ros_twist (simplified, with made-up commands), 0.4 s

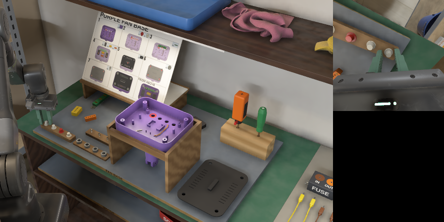R 591 42 827, 0 0 -100, 8 100 0, 26. Camera -757 -458 1908, 79 1 -61, 1 -100 -1

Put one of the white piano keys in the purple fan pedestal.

twist: {linear: {x: 0.000, y: 0.001, z: -0.002}, angular: {x: 0.00, y: 0.00, z: 0.00}}
gripper: {position: 0.000}
